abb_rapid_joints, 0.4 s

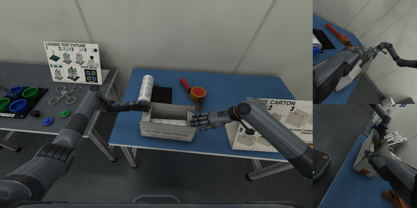R joints -1 56 -15 113 80 -68 -52, 445 -278 906, -2 -3 -100, 28 96 -4, 27, tips 59 103 74, 33 143 96, 6 150 104, -22 144 97. L joints 28 22 -10 58 108 -102 -6, 476 111 960, -81 -58 -8, -58 81 9, 28, tips 58 -103 74, 33 -143 96, 6 -153 102, -22 -145 96. Torso joints 769. Base. Head 0 52. Camera 125 0 1517, 62 0 -78, 0 -100 0
T_ROB_R: MoveAbsJ [-0.7,56.2,-14.6,113.0,80.3,-68.2,-51.6], vmax, fine, tool0;
T_ROB_R: g_MoveTo 27.0;
T_ROB_R: Set_thumb [58.6,103.0,74.2];
T_ROB_R: Set_index [33.3,142.7,96.4];
T_ROB_R: Set_middle [5.6,150.3,104.2];
T_ROB_R: Set_ring [-21.9,144.1,96.9];
T_ROB_L: MoveAbsJ [28.2,22.0,-9.8,58.4,108.1,-102.4,-6.1], vmax, fine, tool0;
T_ROB_L: g_MoveTo 28.1;
T_ROB_L: Set_thumb [57.5,-103.3,73.8];
T_ROB_L: Set_index [33.3,-142.8,96.4];
T_ROB_L: Set_middle [5.6,-153.0,101.7];
T_ROB_L: Set_ring [-21.9,-144.8,96.1];
Set_torso [768.7];
Set_base [0.0,0.0,0.0];
Set_head [0.1,51.7];

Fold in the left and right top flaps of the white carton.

T_ROB_R: MoveAbsJ [0.7,54.0,-18.1,111.7,77.2,-66.7,-50.9], vmax, fine, tool0;
T_ROB_R: g_MoveTo 28.5;
T_ROB_R: Set_thumb [58.4,102.9,74.3];
T_ROB_R: Set_index [32.8,141.9,97.2];
T_ROB_R: Set_middle [5.6,153.9,100.1];
T_ROB_R: Set_ring [-21.7,144.2,96.8];
T_ROB_L: MoveAbsJ [29.6,19.7,-10.9,53.9,106.6,-101.9,-9.0], vmax, fine, tool0;
T_ROB_L: g_MoveTo 28.2;
T_ROB_L: Set_index [33.3,-142.9,96.3];
T_ROB_L: Set_middle [5.6,-153.1,101.6];
T_ROB_L: Set_ring [-21.9,-143.8,98.2];
Set_head [0.1,51.8];
